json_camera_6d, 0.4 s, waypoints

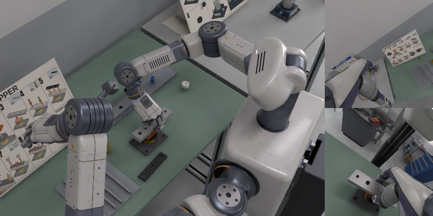R -38 53 1708, -2 61 79, 75 53 -39, 34, tips 15 23 124, 23 71 125, 6 72 125, -10 42 56, -22 42 51. L -230 87 1068, -6 64 76, 87 41 -27, 96, tips 15 12 123, 21 -106 124, 4 -106 125, -13 -107 122, -28 -104 102. Base. Camera 1435, 6 -64 -76
{"right": {"position": [-0.038, 0.053, 1.708], "rotation": [0.657, -0.588, 0.472, 0.753, 0.528, -0.392], "gripper": 0.034, "thumb": [0.015, 0.023, 0.124], "index": [0.023, 0.071, 0.125], "middle": [0.006, 0.072, 0.125], "ring": [-0.010, 0.042, 0.056], "little": [-0.022, 0.042, 0.051]}, "left": {"position": [-0.230, 0.087, 1.068], "rotation": [0.489, -0.649, 0.583, 0.870, 0.409, -0.275], "gripper": 0.096, "thumb": [0.015, 0.012, 0.123], "index": [0.021, -0.106, 0.124], "middle": [0.004, -0.106, 0.125], "ring": [-0.013, -0.107, 0.122], "little": [-0.028, -0.104, 0.102]}, "base": [0.000, 0.000, 0.000]}

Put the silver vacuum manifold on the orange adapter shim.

{"right": {"position": [-0.039, 0.061, 1.718], "rotation": [0.658, -0.588, 0.471, 0.753, 0.529, -0.392], "gripper": 0.019, "thumb": [0.018, 0.055, 0.113], "index": [0.022, 0.054, 0.121], "middle": [0.006, 0.056, 0.119], "ring": [-0.010, 0.042, 0.057], "little": [-0.021, 0.042, 0.051]}, "left": {"position": [-0.230, 0.088, 1.068], "rotation": [0.489, -0.649, 0.583, 0.870, 0.409, -0.275], "gripper": 0.096, "thumb": [0.015, 0.012, 0.123], "index": [0.021, -0.106, 0.124], "middle": [0.004, -0.106, 0.125], "ring": [-0.013, -0.107, 0.122], "little": [-0.028, -0.104, 0.102]}, "base": [0.000, 0.000, 0.000]}
